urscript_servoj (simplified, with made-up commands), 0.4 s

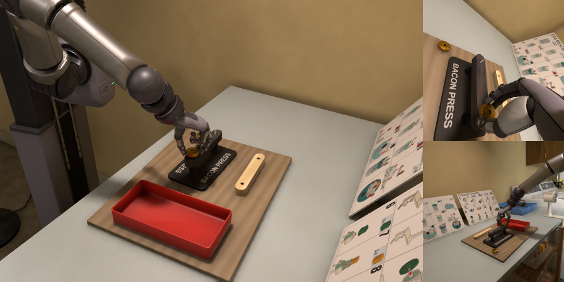R joints 168 27 -13 109 16 -33 -72, 473 -254 92, 0 0 -100, 81 59 0, 22, tips 13 21 105, 20 55 105, 5 56 105, -8 36 46. Torso joints 667. Base. Camera 682 -906 559, -21 81 -54, 96 26 3
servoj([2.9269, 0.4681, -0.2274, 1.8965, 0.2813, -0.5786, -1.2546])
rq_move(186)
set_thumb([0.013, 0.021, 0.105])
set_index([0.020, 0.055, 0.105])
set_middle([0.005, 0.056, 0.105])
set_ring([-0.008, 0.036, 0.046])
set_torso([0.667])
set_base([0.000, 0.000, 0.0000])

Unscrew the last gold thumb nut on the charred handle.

servoj([2.5592, 0.6401, 0.1147, 1.3853, 0.0008, -1.3751, -1.9169])
rq_move(234)
set_thumb([0.013, 0.040, 0.100])
set_index([0.019, 0.049, 0.103])
set_middle([0.005, 0.048, 0.102])
set_base([0.000, 0.000, 0.0002])
